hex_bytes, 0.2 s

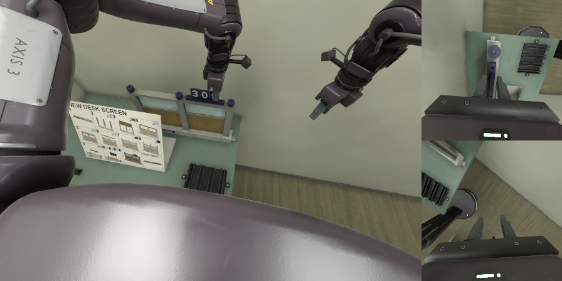R 350 413 325, 0 100 0, 87 0 50, 38. L 21 457 446, 0 100 0, -20 0 -98, 22. Base. Camera 771, 0 88 48, 100 0 0

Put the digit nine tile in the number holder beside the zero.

7FF7FB7FD800800800A798037F9774800800800CD3800800800
